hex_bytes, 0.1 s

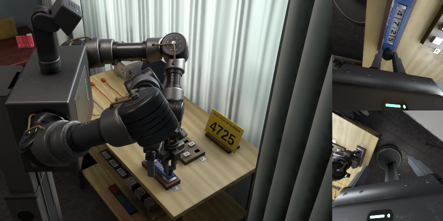R -29 832 886, 0 100 0, -22 0 -98, 110. L 18 1081 1099, 0 100 0, 77 0 64, 27. Base. Camera 1164, 0 59 81, 100 0 0

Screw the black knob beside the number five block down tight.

800800800800800800000800800800803801A9ACA2800800800
